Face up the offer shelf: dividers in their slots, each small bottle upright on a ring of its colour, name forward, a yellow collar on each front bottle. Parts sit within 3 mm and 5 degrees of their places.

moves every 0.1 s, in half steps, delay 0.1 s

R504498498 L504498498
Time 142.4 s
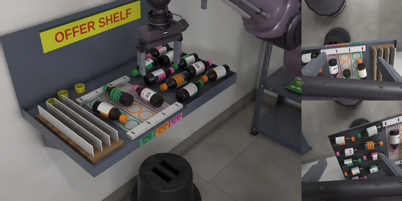C534 R557601551500600500417500444110e632524540 L504619469500600500417500444110e517529398

B503503503
B509512509
B518524517
B525535525
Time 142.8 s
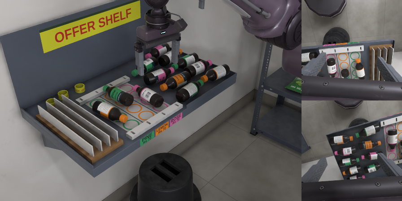C534 R553600551499600500418499443110e628524540 L501618467500600499418499443110e515530397

R485504496 B531542531
B534547535
B534548535
B531544532
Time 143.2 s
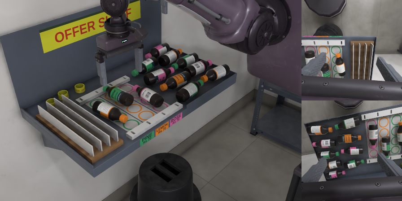C534 R516601543501600500424500435110e597525540 L473620455501600499424500435110e498529387

B527537528
B521528522
B513517513
hold
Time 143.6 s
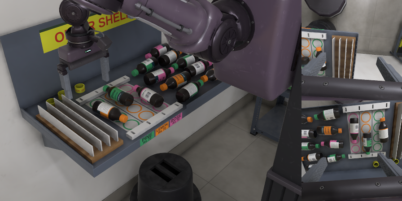C534 R490601534501600500429501429110e569524538 L454619442501600500429500429110e483530376

hold
hold
hold
hold
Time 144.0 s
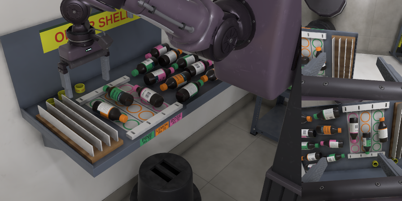C534 R492600535500600500429500429110e567524538 L456619443500600500429500429110e481529375

hold
hold
hold
hold
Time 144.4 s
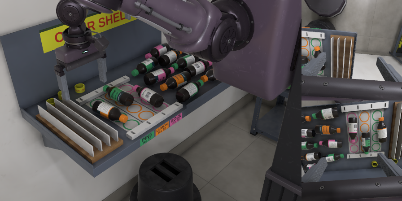C534 R489601534501600500430501429110e566525537 L454620442501600500430500429110e481530375

hold
R504500500 L504500500
R501512497e491514495 L501510497e496510506
R501528497e493530494 L499526498e497526504
